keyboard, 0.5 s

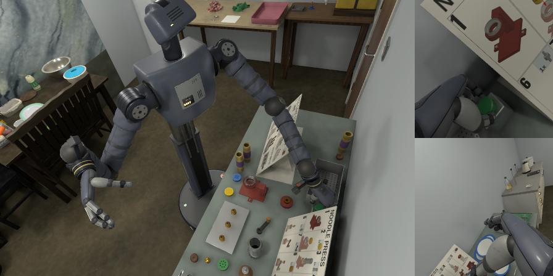R -338 579 308, 87 44 -21, -23 -1 -97, 96, tips 15 -12 123, 21 106 124, 4 106 125, -13 107 122, -28 104 102. L 339 1075 473, 0 100 0, -69 0 72, 19, tips 20 -24 124, 14 -70 126, 6 -45 63, -10 -42 56, -22 -42 51. Base. Camera 1963, -12 74 66, 99 15 0

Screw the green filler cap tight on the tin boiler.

L> f1 e5 x15 thumb -2 0 1 ring -1 -1 0
